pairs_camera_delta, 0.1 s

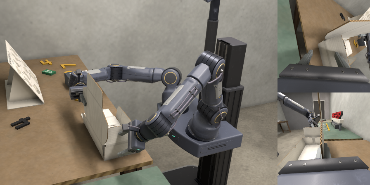R -241 49 1488, 37 52 -77, -92 9 -38, 3. L -68 202 1275, -62 40 68, 0 -86 51, 75. Base. Camera 844, 2 -90 -43

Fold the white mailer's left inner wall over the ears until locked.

R: position x=+0 y=+3 z=+1 rotation rx=+0.8 ry=-0.1 rz=+0.5 grip=-3 | L: position x=-5 y=-3 z=+11 rotation rx=+1.5 ry=+1.0 rz=+1.4 grip=+3 | base forward=+0 left=+0 turn_left=+0.0
